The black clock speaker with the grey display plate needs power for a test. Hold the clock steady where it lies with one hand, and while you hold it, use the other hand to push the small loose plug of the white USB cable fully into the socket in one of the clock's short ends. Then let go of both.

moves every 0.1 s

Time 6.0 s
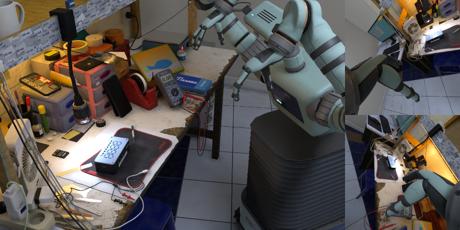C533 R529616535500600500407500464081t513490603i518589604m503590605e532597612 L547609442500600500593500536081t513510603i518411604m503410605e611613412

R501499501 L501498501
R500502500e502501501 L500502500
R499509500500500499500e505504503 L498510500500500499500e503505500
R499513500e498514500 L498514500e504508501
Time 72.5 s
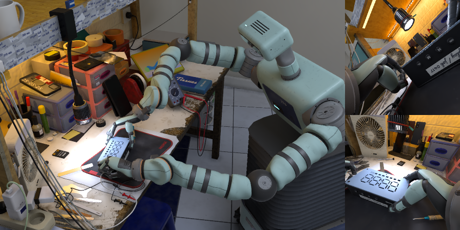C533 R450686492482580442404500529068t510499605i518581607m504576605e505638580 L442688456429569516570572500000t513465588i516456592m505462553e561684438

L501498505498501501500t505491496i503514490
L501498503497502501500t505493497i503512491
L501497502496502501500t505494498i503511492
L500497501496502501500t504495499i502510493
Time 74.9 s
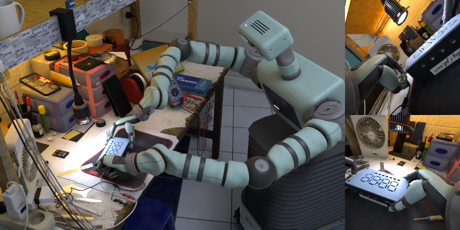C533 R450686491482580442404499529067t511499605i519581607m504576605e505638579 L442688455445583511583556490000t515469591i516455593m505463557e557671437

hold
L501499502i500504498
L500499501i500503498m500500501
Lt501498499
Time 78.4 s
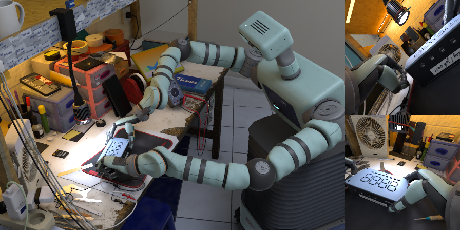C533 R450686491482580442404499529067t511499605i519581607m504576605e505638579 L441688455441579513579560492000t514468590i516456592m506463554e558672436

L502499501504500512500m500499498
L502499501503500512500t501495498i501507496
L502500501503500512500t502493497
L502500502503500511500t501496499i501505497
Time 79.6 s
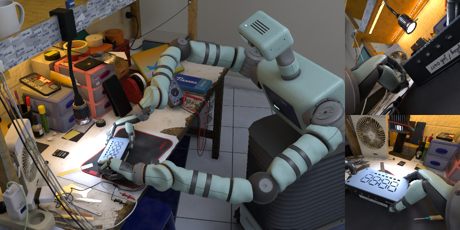C533 R450686491482580442404499528067t510499605i519581607m504576605e505638579 L441687455422561517561579499000t514467590i516456592m506462553e562686438

L501500503501500499500t503492496
R500506498 L501499503503498499500
L501500503505497500500
Rt505546495i498471500 L501500503506496500500
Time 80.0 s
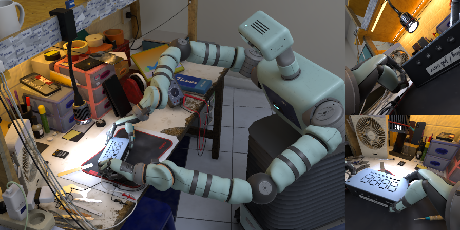C533 R450686491482580442404500529067t510499605i519581607m504576605e505638579 L441688455422560518561579505000t514467590i516456592m506462553e562689440

L502500503506496500500
L502500503504497500500
L501500503502498500500
L501500503501499499500
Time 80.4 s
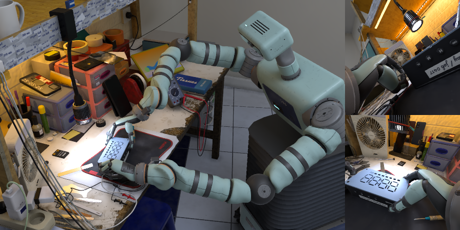C533 R450686491483580442404500528067t510499605i520581607m504576605e505638579 L442688455421559518561578512000t513467589i516456592m506462553e562694444

hold
hold
L500499503500500500500
Lt503494498i502509494
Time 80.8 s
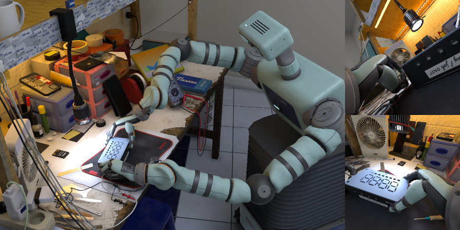C533 R450686491483580442404500528067t510499605i520581607m504576605e505638579 L442688455421559519561578512000t514467589i516456592m506462553e562694445

L500499502499500500500t503496498i502508495
L500499501498501499500t503497499i501507496
L500498498497502499500i501506496
L500497495496502499500t502497499
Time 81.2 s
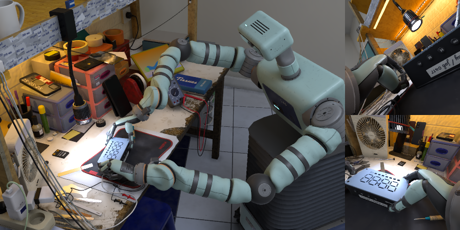C533 R450686491482580442404500528067t511499605i520581607m504576605e505638579 L441688455422560518562578508000t515468590i516456592m506462553e562692443

R500506498 L502496492495502497500t502498499i501504497
L505495490494503495500t501498499i501503498m500500502
L510494491494503493500m500501503
L514493493495502490500t500498500m500501503
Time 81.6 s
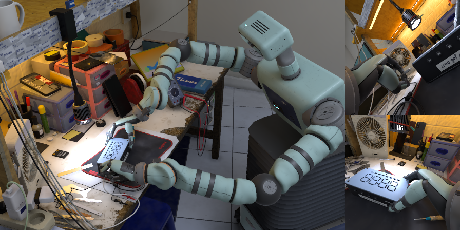C533 R450686491482580442404499529067t511499605i520581607m504576605e505638579 L444686450428567515568573500000t515469590i516456592m506463555e563685435

L518492497496502488500
L521491499496502487500
L522493503496502487500e506484485
Rt502546495i497471500 L521495508496502487500t501496499m500500501
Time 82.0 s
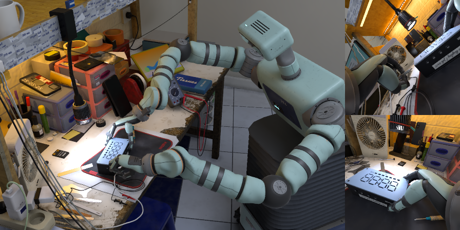C533 R450686491482580442404499529067t512499605i520581607m504576605e505638579 L454683450442581512581559494000t515469591i516456592m506463556e567680427

L519498513497501488500t501496498
L517501517497500488500
L515501519497501489500m500500499
L515501519497501490500
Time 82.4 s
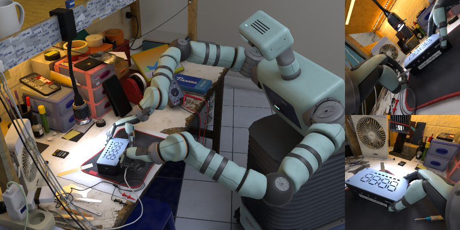C533 R450686490482580442404499529067t512499605i520581607m504576605e505638578 L462684458457590509589544491000t515469590i516456592m506463556e567676425

L515503518497501489500t501497499
L513505518497501489500
L510510515497500492500
Rt501546495i497471500 L506514511498500494500t501498499
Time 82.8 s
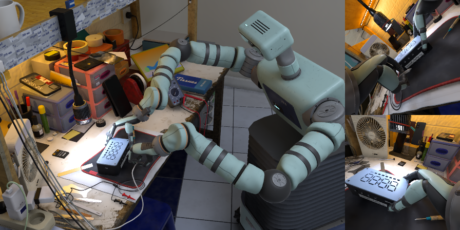C533 R450686490482580442404499529067t512499605i520581607m504576605e505638578 L467688465469595505594531489000t515469590i516456592m506463556e566674426

L503514507499500495500m500500501
L501512504499500497500
L500509502499500498500i500503499
L500506501
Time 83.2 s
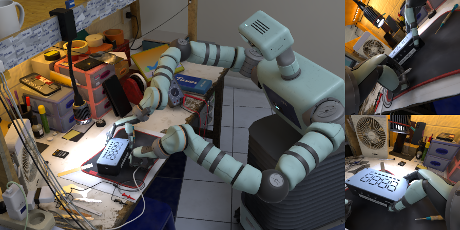C533 R450686490482580442404499529067t511499605i520581607m504576605e505638578 L468693466474596503596526488000t515469590i516456592m506463556e565675428

hold
hold
Rt500546495i497471500
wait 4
L498500500
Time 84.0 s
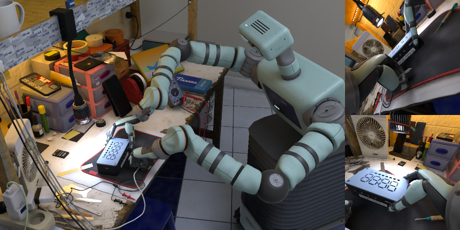C533 R450686490482580442404499529067t511499605i520581607m504576605e505638578 L468693466474596503596526488000t515469590i516456592m506463556e565676428

hold
hold
hold
Rt499546495i497471500 L500500500499500497500
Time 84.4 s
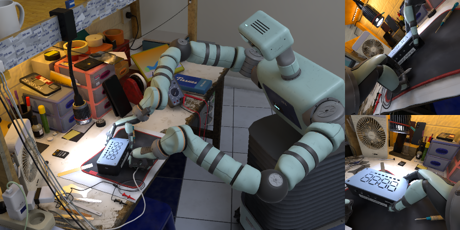C533 R450686490482580442404499529067t511499605i520581607m504576605e505638578 L467694466474597503596526488000t515469590i516456592m506463556e565676428

L500500500499500496500t500498499i500502498
L500499501499500497500t500499500i500501500
Lt500501500i500499500
Lt500502500i500499500
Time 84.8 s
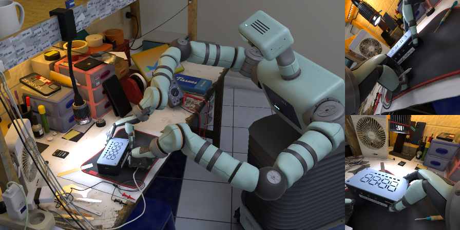C533 R450686490482580442404499529067t510499605i520581607m504576605e505638578 L468693466478598502597522488000t515470591i516455593m506463556e563674429

Lt500502500i500498500
Lt500503500i499497500
Lt500505500i499493500m500500501
Lt500504500i499493499m500500502
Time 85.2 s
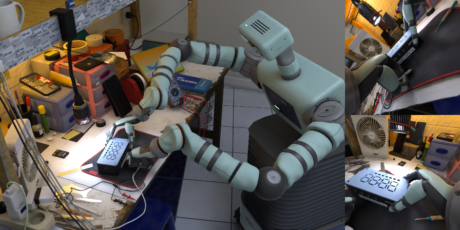C533 R450686490482580442404499529067t510499605i520581607m504576605e505638578 L468693466478598502597522488005t515474590i515450592m506463557e563674429

Lt500501500
Lm500500504
L500500500500501499500m500500504
R500506501 L500500499500502495500
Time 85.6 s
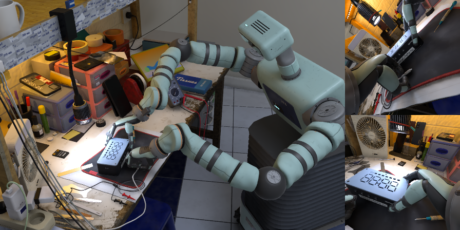C533 R450686490482580442404499529067t510499605i520581607m504576605e505638578 L468694466480598502597520487007t515474590i515446592m506463561e563674429

R500506502 L500500499499502490500i500501500
R501506502 L499499501498502488500
R501506502 L499499501498503489500
L500499500499502493500
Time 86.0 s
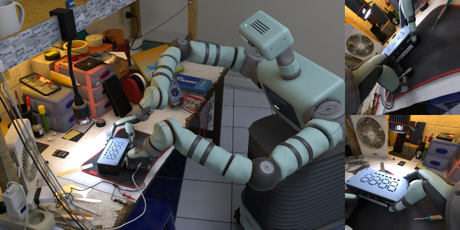C533 R450686491482580442404499529067t510499605i520581607m504576605e505638579 L468694466496600501598504483006t515474590i515447592m506463562e559669434

hold
hold
hold
hold
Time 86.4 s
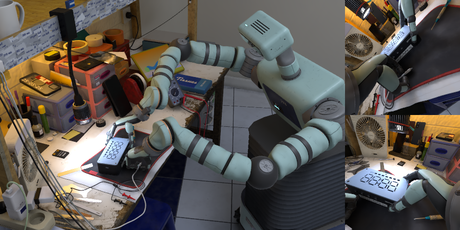C533 R450686491482580442404499529067t510499605i520581607m504576605e505638579 L468694466497600501598503483006t515474590i515447592m506463562e558668434

R500506501
hold
hold
hold
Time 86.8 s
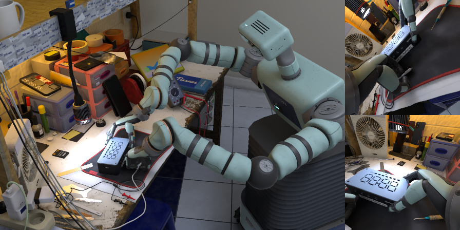C533 R450686491482580442404499529067t510499605i520581607m504576605e505638579 L468694466497600501598503483006t515474590i515447592m506463562e558668434

L502497504
L503495507
L505495508
L506498508
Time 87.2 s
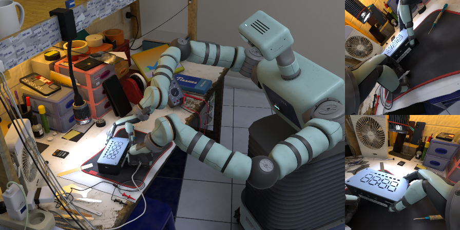C533 R450686491482580442404499529067t510499605i520581607m504576605e505638579 L469692469497600501598503483006t515474590i515447592m506463562e558668434

L506500505
L506500501
L506500499
L505500499
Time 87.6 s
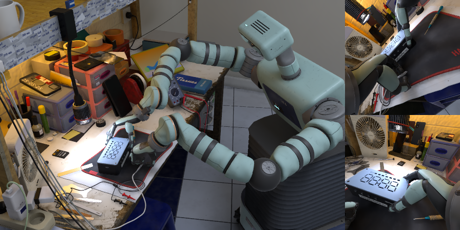C533 R450686491482580442404499529067t510499605i520581607m504576605e505638579 L472693469497600501598504483006t515474590i515447592m506463562e560669432

L504500499
L503499499
L500497498
L497497496
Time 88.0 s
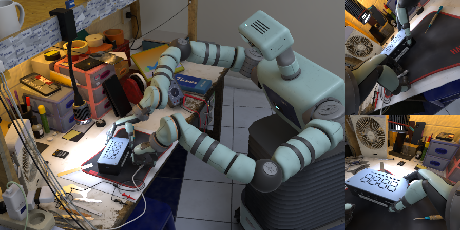C533 R450686491482580442404499529067t510499605i520581607m504576605e505638579 L473692468497600501598503483006t515474590i515447592m506463562e560669431

L493499495
L491501495
L493502496
L496503498
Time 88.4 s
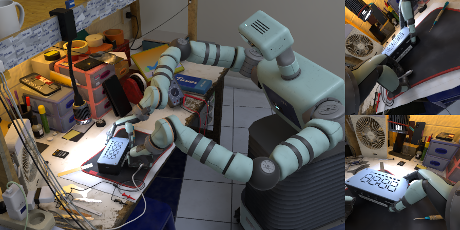C533 R450686491482580442404500529067t510499605i520581607m504576605e505638579 L469693466497600501598503483006t515474590i515447592m506463562e559668433

hold
hold
hold
hold
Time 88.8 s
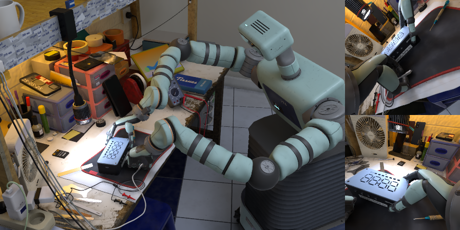C533 R450686491482580442404500529067t510499605i520581607m504576605e505638579 L469693466497600501598503483006t515474590i515447592m506463562e559669433

hold
hold
hold
hold
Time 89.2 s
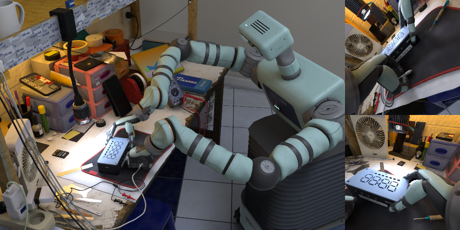C533 R450686491482580442404500529067t510499605i520581607m504576605e505638579 L469693466497600501598503483006t515474590i515447592m506463562e559669433

hold
hold
hold
hold
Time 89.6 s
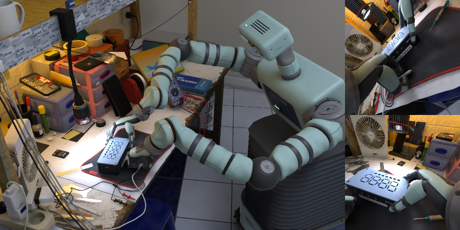C533 R450686491482580442404500529067t510499605i520581607m504576605e505638579 L469693466497600501598503483006t515474590i515447592m506463562e559669433

hold
hold
L499501500499506500500
L498502499499511500500t500498500i500503500
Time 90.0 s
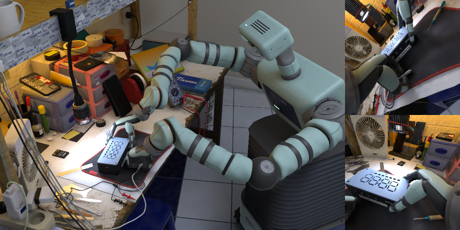C533 R450686491482580442404500529067t510499605i520581607m504576605e505638579 L469694466497600500597503477006t515474590i515447592m506463562e559669434

L499501499500508500500t500496500i501505500
hold
Lt500497500i501505500
L500500500t500497500i500505500
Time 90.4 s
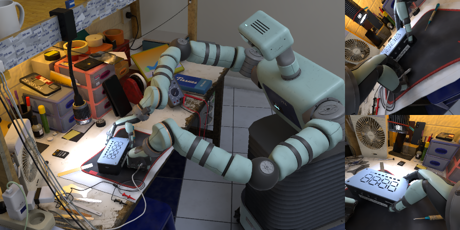C533 R450686491482580442404500529067t510499605i520581607m504576605e505638579 L469694466497600500596503472000t515470591i516453592m506463562e559669434

Lt500497500i500505500
Lt500496500i500499500
Lt500499499i500501499
Lt501499498i501503498m500500498
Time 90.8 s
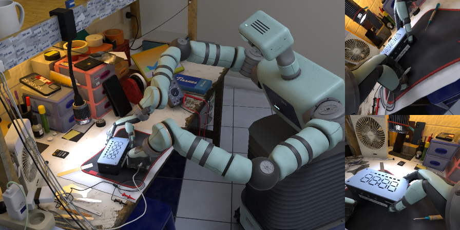C533 R450686491482580442404500529067t510499605i520581607m504576605e505638579 L469694466497600500596503472000t515469591i516454592m506463562e559669434

Lm500500497
Lt500498498i500504498
Ri497471500m501489499 Lt500497499i500503499m500500497
hold
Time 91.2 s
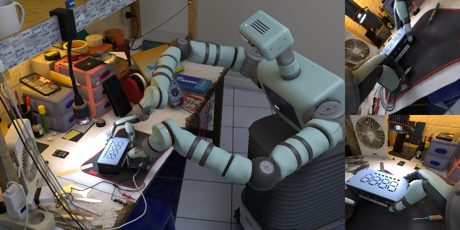C533 R450686491482580442404500529067t510499605i520581607m505576605e505638579 L469694466497600500596503472000t515469590i516456591m506463558e559669434

L501499500500501500500m500500497
L501498499501505501500
L500498499501509502500
L500497499501511502500
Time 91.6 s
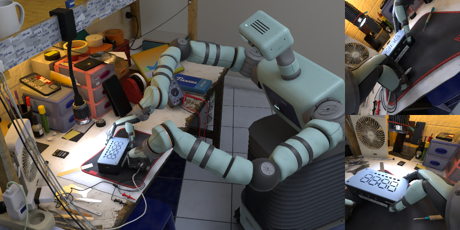C533 R450686491482580442404500529067t510499605i520581607m505576606e505638579 L469693466495600502593505463000t515469590i516456592m506463556e559670434

L500497499501512502500
L500498498501513501500t500498499
L500499499502514501500m500500501
L500499499502515502500
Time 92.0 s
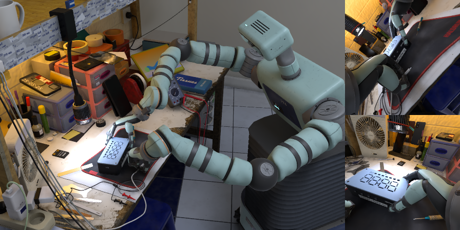C533 R450686491482580442404500529067t510499605i520581607m505576606e505638579 L468693465493600505583509445000t515469590i516456592m506463556e559670434

L501500498501516501500
L501500498501516501500
L500499498501515501500
L500499498501515501500
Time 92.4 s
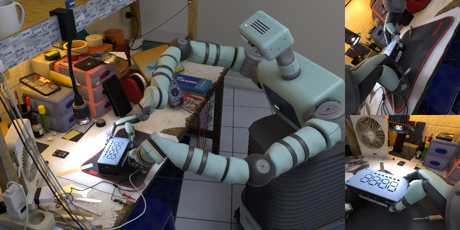C533 R450686491482580442404500529067t510499605i520581607m505576606e505638579 L468693464493599509567511427000t515469590i516456592m506463557e556669438

L501500498501515501500
L501500499500513501500
L500501500499510500500
L500501500500509500500t500497499
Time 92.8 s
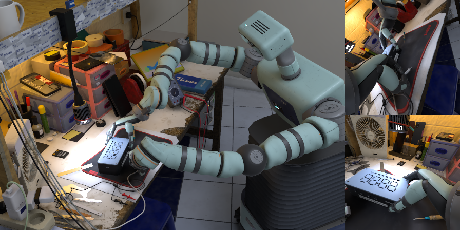C533 R450686491482580442404500529067t510499605i520581607m505576606e505638579 L468693463494599510552512415000t515469590i516456592m506463557e552665444

L501501500500508500500t500498499
L502500500500505500500t500499500i500501500
Lt500501500i500499500
Lt500502500
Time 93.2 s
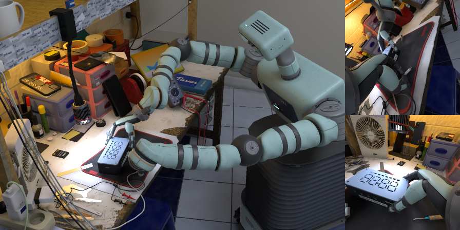C533 R450686491482580442404500529067t510499605i520581607m505576606e505638579 L468693463494599511546513412000t515470590i516455592m506463557e550661449

Lt500502500i500498500
Lt500503500i499497500
L503500501t500506500i499492500m500500501
Lt500505500i499492500m500500502
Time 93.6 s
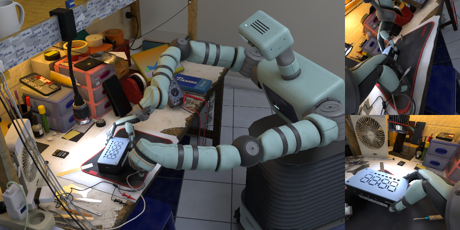C533 R450686491482580442404500529067t510499605i520581607m505576606e505638579 L468694463494599511546513412005t515474590i515450592m506463557e550661449

Lt500502500m500500504
Lm499500504
Rt501546495i496471500
hold
